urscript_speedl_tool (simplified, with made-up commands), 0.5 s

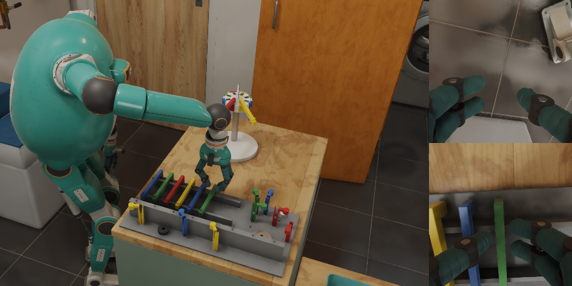R 37 861 1000, 0 100 1, 94 0 -34, 17, tips 0 -17 145, 12 17 146, -12 17 146. L -463 1457 1789, -6 100 -8, -17 -9 -98, 30, tips 0 24 146, 12 -23 147, -12 -23 147. Base. Camera 1829, 3 58 81, 100 -5 0

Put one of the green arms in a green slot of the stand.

right: speedl(in_tool([-0.001, 0.000, 0.037, 0.00, -0.01, 0.00]), a=5)
right: rq_move(251)
right: set_thumb([0.000, 0.017, 0.000])
right: set_index([0.000, -0.015, 0.000])
right: set_middle([0.000, -0.015, -0.001])
left: speedl(in_tool([0.000, 0.000, 0.000, 0.00, 0.00, 0.00]), a=5)
left: rq_move(193)
left: set_thumb([0.000, 0.000, 0.000])
left: set_index([0.000, 0.000, 0.000])
left: set_middle([0.000, 0.000, 0.000])
set_base([0.000, 0.000, 0.000])
